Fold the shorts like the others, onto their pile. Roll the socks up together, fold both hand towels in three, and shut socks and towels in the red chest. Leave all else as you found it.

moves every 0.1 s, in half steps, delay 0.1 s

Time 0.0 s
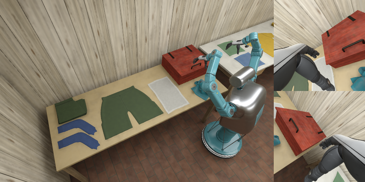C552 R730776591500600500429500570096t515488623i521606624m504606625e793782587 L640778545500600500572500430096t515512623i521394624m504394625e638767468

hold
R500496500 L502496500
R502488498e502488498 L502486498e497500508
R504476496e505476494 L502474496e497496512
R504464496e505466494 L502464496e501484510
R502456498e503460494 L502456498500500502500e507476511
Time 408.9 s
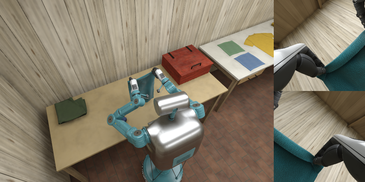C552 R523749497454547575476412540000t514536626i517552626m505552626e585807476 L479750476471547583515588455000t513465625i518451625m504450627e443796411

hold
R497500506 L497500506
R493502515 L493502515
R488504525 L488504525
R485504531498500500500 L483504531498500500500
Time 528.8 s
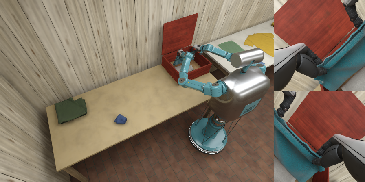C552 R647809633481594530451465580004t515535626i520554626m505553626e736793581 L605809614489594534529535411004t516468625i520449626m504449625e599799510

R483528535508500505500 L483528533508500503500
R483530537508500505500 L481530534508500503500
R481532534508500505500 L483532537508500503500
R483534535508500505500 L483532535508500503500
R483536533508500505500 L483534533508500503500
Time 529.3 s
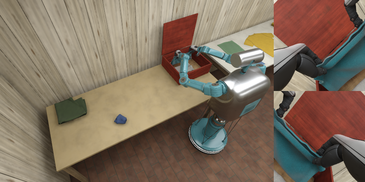C552 R642817642478591536452458577003t515535626i520554626m505553627e731795579 L601818623487591540528541413004t516468625i520449626m504448625e604800513

R485536531508500505500 L483536529508500503500
R488538523508500505500 L488538523510500503500
R492540517506500505500 L490540517510500503500
R495540510506500505500 L495540510506500503500
R498538504i499484493 L498540504504500502500
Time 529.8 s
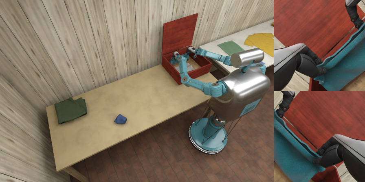C552 R638827650475588541454452575003t515535626i520554626m505553627e725796575 L597827631486587546527548417004t516468625i520449626m504448625e609802516

R500538502504500502500 L500538502504500502500
R500534502 L500536502e506508499
R500532500i502484494 L498530500502500500500
R500526500 L498524500
R500518500502500500500 L500518500502500500500
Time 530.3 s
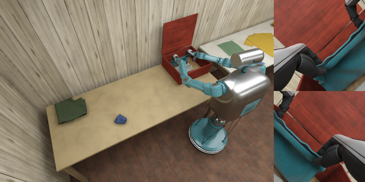C552 R638837651473586543455449573003t515535625i519554626m505553627e723800572 L597837632484586548526551418004t516468625i520449626m504448625e611805516

R500512500 L500512500
R500508500t501524491 L500508500
hold
hold
hold
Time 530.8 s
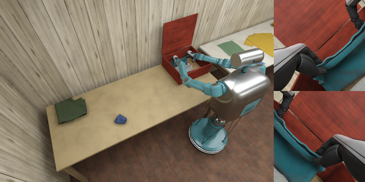C552 R638840651473586544455449573003t516535626i523553626m505553627e721801571 L596840632484586549526551418004t516468625i520449626m504448625e612806516

hold
hold
L500500498
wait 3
R502502496498500500500 L500502496498500500500
R503504490494500497500 L503504492494500497500
R505506486492500495500 L505506486492500497500
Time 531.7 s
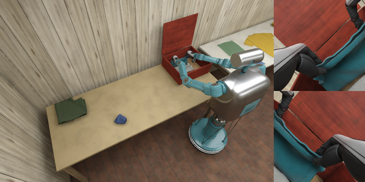C552 R638841650473586543455450573003t516535626i523553626m505553627e722801571 L597841631485586548526550418004t516468625i520449626m504448625e612807515

R508510483491500493500e513498507 L507508485490500497500
R508512479489500493500 L508512481486500497500
R508512479489500493500 L510512481486500495500
R508514479487500493500 L510514479486500495500
R510516479487500491500 L510516479484500495500
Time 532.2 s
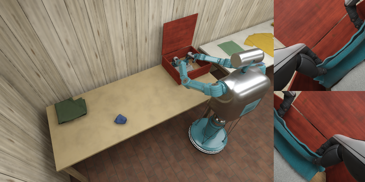C552 R640844645479591534452459578003t516535626i523552626m505553627e725802573 L599844626488592539528540413004t516468625i520449626m504448625e610807514

R510516481487500491500 L510514481484500497500
R510516481487500493500 L510514481486500497500
R510514481487500493500 L508516481486500495500m500506497
R510516481489500491500 L510518481486500495500
R508516481489500491500 L510516481486500495500m501506497
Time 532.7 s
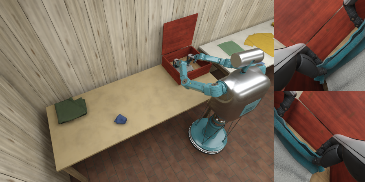C552 R643848639486596523450473582003t516535626i523552626m505553626e726802573 L602848620492596526530527408004t516468626i520450626m504449625e609807512

R508518479487500493500 L510518479484500495500t502475492
R508518479487500493500 L510518479484500495500i499515494
R512520479487500491500 L510518479486500497500
R510518477487500493500 L510520477486500497500
R510518477489500493500 L510520477486500495500t501475491m500506497
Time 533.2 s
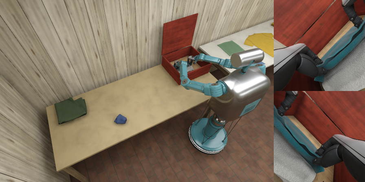C552 R645853633492599513448485584003t516534626i523551626m505552626e727803573 L604853615495599514530515406004t516468626i521450626m505449625e608808512

R510520477489500493500 L512520479486500495500
R510518479489500493500 L510518479486500497500
R508514483491500493500 L508514483490500497500
R505510488494500495500 L505510488494500497500
R503506494496500498500 L503506494496500498500
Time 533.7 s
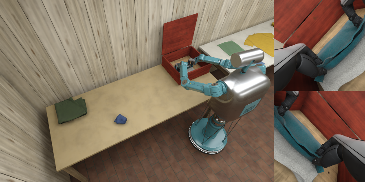C552 R648858627499600502448497585003t516534626i522551626m505552626e727804572 L607858608499600503531503405003t516468626i521450626m504449625e608809511

hold
hold
R502498496502498500500 L502498496500500502500
R505496492t501518494i498493497m500498498 L503496492502500502500t501481494i500508497m500500499
R507496491502500502500t500501498i499511501m499511500 L503496490t500497498i501489502m500487501
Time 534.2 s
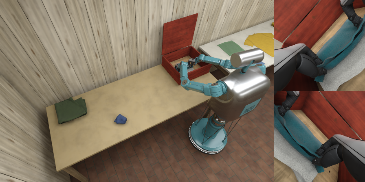C552 R649858626499600502447498585003t516534626i522551626m505552626e727805572 L608858607499600502531502405004t516468626i521450626m504449625e608809511

R505496492t499486499i500522500m499522500 L503496490t499511498i500479501m500481500
R505498492t499482499i499521500m500518499 L505496490t499514499i499476501m500478500
R505496492t499484499i499516498m500514499 L505496492502500500500t500515500i499479498
R505496492502500500500t500493500i499507499m500506500 L503496492t500507500i500490498m500493500
R505496494t500498500 L503496494t500502500i500497499
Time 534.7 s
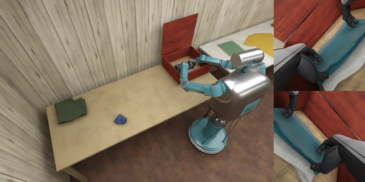C552 R650857624498600503447497585042t515518624i521575625m504575625e731807573 L609857605499600503531503405043t515482625i521424626m504424625e607811508

R503498494e510498505 L503498494
R503500494 L503500494i500501500
R503500494 L501502494502500500500
R505500494502500502500i500499500 L501502494
R505500494 L503500492
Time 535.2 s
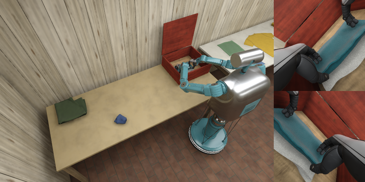C552 R651857622498600504447496585044t515517624i521577625m504577625e733807573 L609857603499600504531505405044t515483625i521424626m504424625e605812506

R504502496 L503500494
L502500496502500502500
R500500498
R500500498
hold
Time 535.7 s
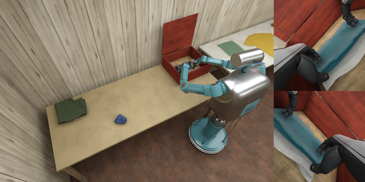C552 R651857621497600504447495585044t515517624i521576625m504577625e735808573 L609857602498600505531506405044t515483625i521424626m504424625e605813504

hold
hold
R500488502 L498490502
R498476504 L498478504e491484505
R497464506 L497464506500500498500
R497458506 L497458506
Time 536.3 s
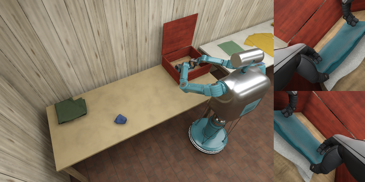C552 R651854622497600504447495585044t515517624i521576625m504577625e735807574 L609854603498600505531506405044t515483625i521424626m504424625e604811505

R497456506 L498456504
R498456504 L498454504
R500454502502500500500 L498456502
R500454500 L498454500
R502456500 L498456498
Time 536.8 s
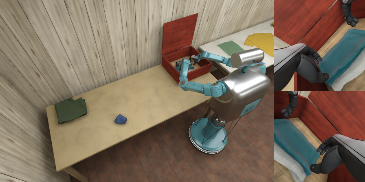C552 R651841623497600505447494585044t515517624i521576625m504577625e735803576 L609842604498600505531505405044t515483625i521424626m504424625e602807507

R502454500 L500454500
R502456500502500500500 L500456500502500500500
R502458498 L500456498
R502462498 L498462496
R500470498e503484508 L500472498
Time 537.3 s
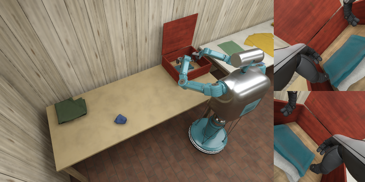C552 R651830623497600506447493585044t515517624i521576625m504577625e735799578 L608830603498600506531507405044t515483625i521424626m504424625e600802508

R500486500e503488506 L500486498
R500496500 L500494500
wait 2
R500500500
hold
R504498498500500502500 L502498496500502500500t500505500i500495500m500495500
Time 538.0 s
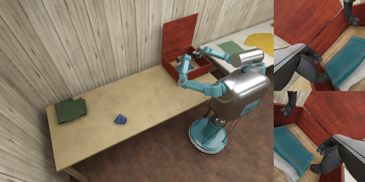C552 R652827623497600506447493585044t515517624i521576625m504577625e735796580 L608827603498600506531506405044t515483625i521424626m504424625e599801509

R511492493 L505494490502506500500t500510500i500489500m500489500
R519486488502500500500 L510486481502510502500t500515500i500485500m500485500
R528480482502500500500 L514480473502512502500t500517500i500483500m500483500
R536474477502500502500 L521478468502516500500t500518499i500483499m500483500
R543472474 L523476464502518500500t500514498i500488498m500486499
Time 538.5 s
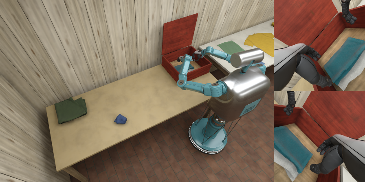C552 R656823620495600507447491585044t515517624i521576625m504577625e740797581 L611824598498600508523508403082t515501625i521404626m504405626e597801506

R545476472502500502500 L525480462502520500500i500494498e476496472
R547482470 L525486462502520500500i500497499m500496500
R547488468502500500500 L525492462502520500500
R547492468 L525496462500522500500
R547494470500500500500 L525500462500524500500
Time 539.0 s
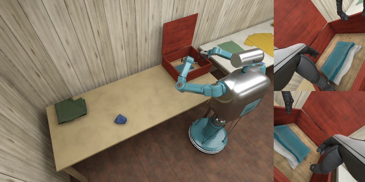C552 R669818611494599510448488584044t515517624i521576625m504577625e752799582 L618819588499599511505511401096t515512623i521394624m504393625e592802498

R549494470500500502500 L525500462500524500500
R549496470502498500500 L527502464500522500500
R549498468502498500500e549500496 L527502464498522500500
R549498468 L527502464498522498500
R549498468500500500500 L529502466500522498500
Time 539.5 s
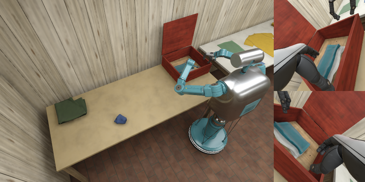C552 R680817604492599511447486584044t515517624i521576625m504577625e765801581 L624820579501599511485511402096t515512623i521394624m504393625e588803491

R549498468502500500500 L529504466500524500500
R551498468502498500500 L529504466498524500500
R551498466 L529506466498522500500
R551498466502500502500 L531508467500522500500
R551500466 L531510467500524500500
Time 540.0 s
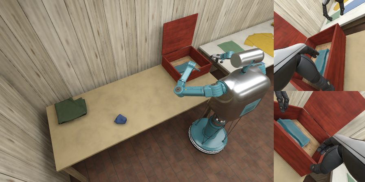C552 R695816594491599513446484583044t515517624i521576625m504577625e778802578 L633821569503599510463511408096t515512623i521394624m504393625e587804486

R551498468500498500500 L531510469498524500500
R536500477500498500500 L524508476498518500500
R515500491 L511504489
hold
hold
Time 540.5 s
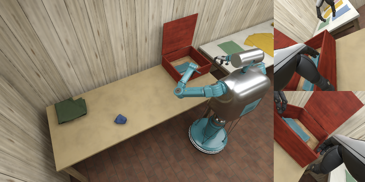C552 R704816588490599514446483582044t515517624i521576625m504577625e789800573 L638823563504599509450510414096t515512623i521394624m504393625e586805484

R500500500
hold
L500500500 B500503500
B500508500
B499513500
B499517500
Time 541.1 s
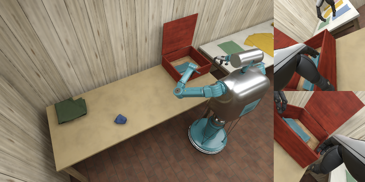C552 R702816588490599514446483583044t515517624i521576625m504577625e788800573 L636823562504600509450510414096t515512623i521394624m504393625e585805483

B499522500
B499527500
B499532500
B498537499
B498541499
